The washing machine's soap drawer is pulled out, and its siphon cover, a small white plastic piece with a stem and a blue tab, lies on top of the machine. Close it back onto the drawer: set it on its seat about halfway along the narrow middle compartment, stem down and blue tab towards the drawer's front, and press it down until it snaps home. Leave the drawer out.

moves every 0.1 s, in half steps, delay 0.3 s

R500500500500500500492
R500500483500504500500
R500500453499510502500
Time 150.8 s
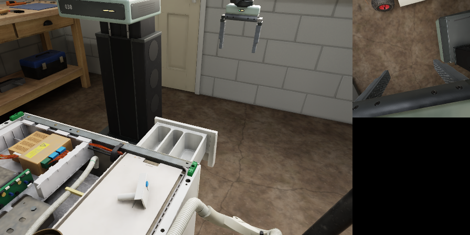C531 R558566485500600500408500538110e535498494

R497500422498518503500
R494500399496524505500
R488500387496526505500
R483500387496526505500
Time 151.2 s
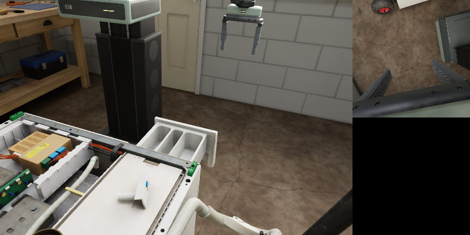C531 R558566473498600499412499547102e536498486

R479498389496526505500
R475498388495526504500
R472498388495526504500
R468498391495524506500
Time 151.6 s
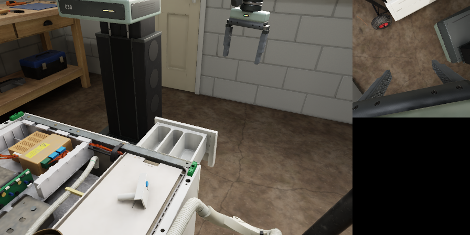C531 R554565448495600498423497564102e537498465

R463498391495524506500
R459498393496524505500
R455498396496524505500
R453498397496524505500
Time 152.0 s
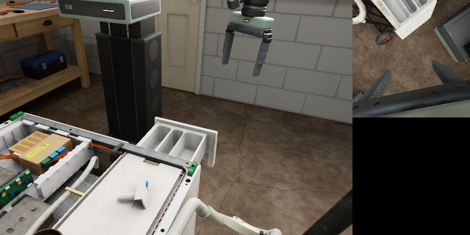C531 R548565427491600497435496576102e534498444

R450498399496524505500
R444498400496524505500
R442498403496522505500
R440498405496522505500
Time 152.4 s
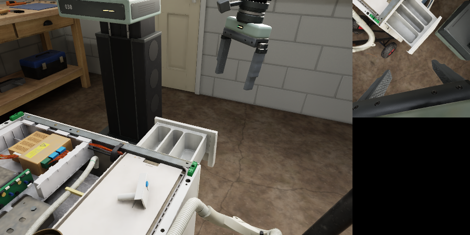C531 R536565402486599498452495588102e528498423

R436498407496522505500
R432498409496522505500
R430496412497524508500
R427496413497524508500
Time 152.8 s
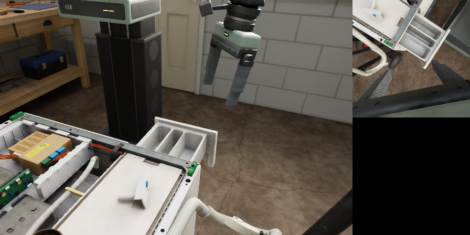C531 R524565384483599499466495594102e519498403

R425498416496522505500
R420498420496522505500
R419496421498522506500
R418496423498522506500
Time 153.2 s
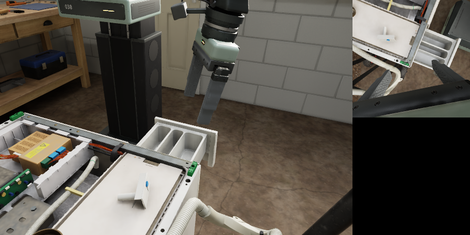C531 R506564362479598501485496599102e508498385

R425498433498518503500
R436498449498514503500
R457498467498510503500
R485498487
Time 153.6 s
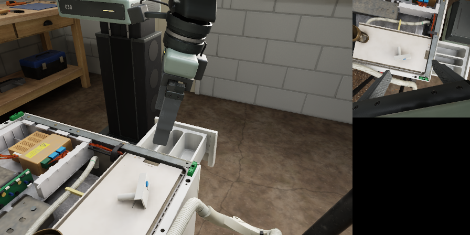C531 R490564348476597504499496600102e495498368

hold
hold
hold
R500504500
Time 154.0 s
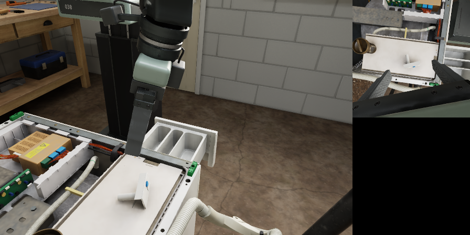C531 R485563344475597504504497600102e491498364

R500514500e500516500
R500530500e500530500
R500544500e497540500
R500554500e494544501
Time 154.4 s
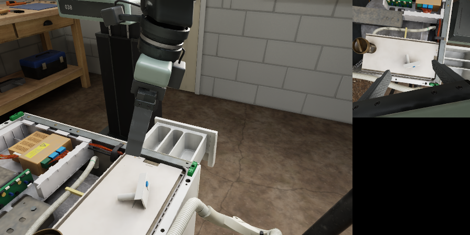C531 R485565344475597504504497600102e491500364

R500556500e494544501
R500554500e497544500
R500554500e500544500
R500556500e497544500
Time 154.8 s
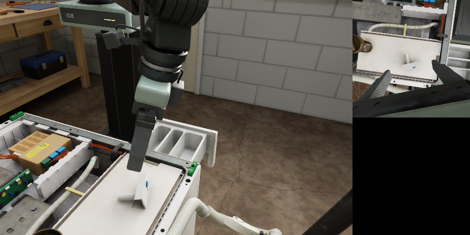C531 R485574344476597503504497600102e490509364

R500556500e499544502
R500554500e500544500
R500550500e503544500
R500542500e508544499
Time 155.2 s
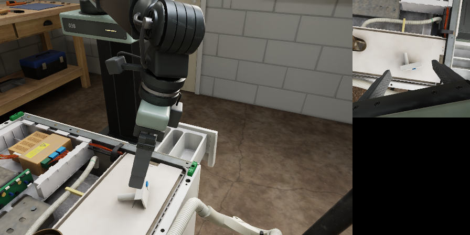C531 R485585344477597503504497600102e490519364

R500526500e506528499
hold
hold
hold
